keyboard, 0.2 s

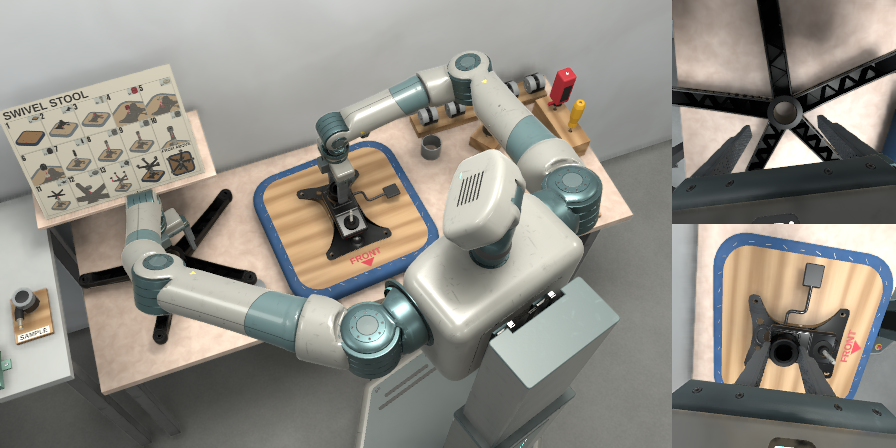R -59 1633 1030, 0 100 1, 40 0 -92, 50. L -501 1694 869, 0 100 0, 81 0 58, 122. Base. Camera 1784, -3 87 49, 100 4 0

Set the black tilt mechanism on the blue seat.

R> d2 x10
